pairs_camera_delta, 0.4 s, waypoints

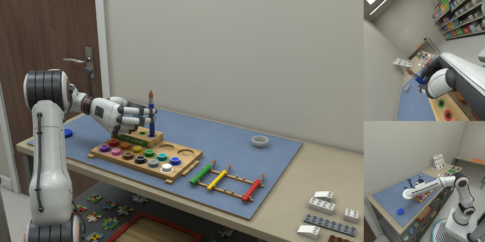R -110 -27 1369, 93 8 37, 32 37 -87, 12, tips 21 50 177, 34 83 177, 9 83 178, -14 61 79, -31 60 72. Base. Camera 677, 1 -91 -41

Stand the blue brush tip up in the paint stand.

position x=+0 y=+9 z=+4 rotation rx=-0.1 ry=+0.0 rz=+0.1 grip=-12 thumb thumb_x=+1 thumb_y=+17 thumb_z=-5 index index_x=-1 index_y=-7 index_z=-2 middle middle_x=-1 middle_y=-11 middle_z=-5 ring ring_x=+0 ring_y=+0 ring_z=+0 little little_x=+1 little_y=+0 little_z=+0 | base forward=+0 left=+0 turn_left=+0.0
